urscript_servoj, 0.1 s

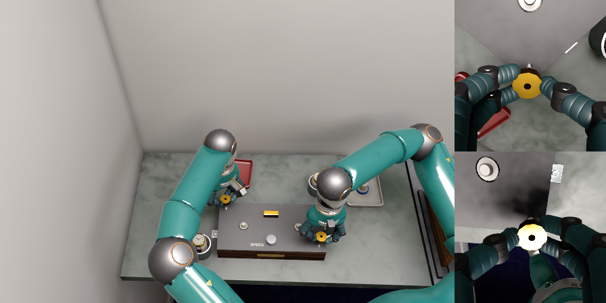R joints 128 47 -60 117 108 -102 -146, 377 -18 899, 0 0 -100, -36 -93 0, 16, tips 0 -18 144, 12 17 146, -12 15 146. L joints 149 58 -107 82 -61 84 150, 586 146 899, 0 0 -100, -21 98 0, 16, tips 0 16 144, 12 -17 146, -12 -16 146. Torso joints 292. Base. Camera -27 391 1963, 56 -24 -79, -45 -89 -4
servoj([2.2301, 0.8137, -1.0390, 2.0477, 1.8887, -1.7823, -2.5504]) # right
rq_move(222) # right
set_thumb([0.000, -0.018, 0.144]) # right
set_index([0.012, 0.017, 0.146]) # right
set_middle([-0.012, 0.015, 0.146]) # right
servoj([2.6091, 1.0148, -1.8639, 1.4256, -1.0563, 1.4660, 2.6131]) # left
rq_move(223) # left
set_thumb([0.000, 0.016, 0.144]) # left
set_index([0.012, -0.017, 0.146]) # left
set_middle([-0.012, -0.016, 0.146]) # left
set_torso([0.292])
set_base([0.000, 0.000, 0.0000])

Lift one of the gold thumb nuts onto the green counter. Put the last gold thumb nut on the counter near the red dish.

servoj([2.3093, 0.9192, -1.1002, 2.0599, 1.9640, -1.7341, -2.2973]) # right
rq_move(253) # right
set_thumb([0.000, 0.011, 0.130]) # right
set_index([0.012, -0.008, 0.134]) # right
set_middle([-0.012, -0.008, 0.135]) # right
servoj([2.5724, 0.9611, -1.8106, 1.3110, -1.0716, 1.5170, 2.2635]) # left
rq_move(252) # left
set_thumb([0.000, -0.010, 0.129]) # left
set_index([0.012, 0.005, 0.136]) # left
set_middle([-0.012, 0.007, 0.136]) # left
set_torso([0.293])
set_base([0.000, 0.000, -0.0001])
